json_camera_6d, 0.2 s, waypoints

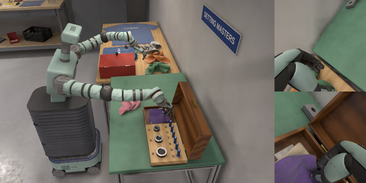R 187 147 1403, -9 81 58, 97 -6 23, 0, tips 11 28 105, 17 40 105, 4 41 105. L 23 -271 1768, 2 80 60, -99 -7 13, 39, tips 12 -13 105, 18 -66 105, 3 -65 105. Base. Camera 1847, -2 -80 -60
{"right": {"position": [0.187, 0.147, 1.403], "rotation": [-0.220, -0.581, 0.784, 0.972, -0.060, 0.228], "gripper": 0.000, "thumb": [0.011, 0.028, 0.105], "index": [0.017, 0.040, 0.105], "middle": [0.004, 0.041, 0.105]}, "left": {"position": [0.023, -0.271, 1.768], "rotation": [-0.152, 0.598, -0.787, -0.988, -0.074, 0.135], "gripper": 0.039, "thumb": [0.012, -0.013, 0.105], "index": [0.018, -0.066, 0.105], "middle": [0.003, -0.065, 0.105]}, "base": [0.000, 0.000, 0.000]}

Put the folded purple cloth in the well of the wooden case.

{"right": {"position": [0.187, 0.146, 1.403], "rotation": [-0.220, -0.579, 0.785, 0.972, -0.064, 0.225], "gripper": 0.006, "thumb": [0.013, 0.026, 0.104], "index": [0.018, 0.052, 0.106], "middle": [0.003, 0.050, 0.105]}, "left": {"position": [0.023, -0.270, 1.768], "rotation": [-0.157, 0.597, -0.787, -0.987, -0.078, 0.137], "gripper": 0.040, "thumb": [0.012, -0.013, 0.105], "index": [0.018, -0.066, 0.105], "middle": [0.003, -0.065, 0.105]}, "base": [0.000, 0.000, 0.000]}
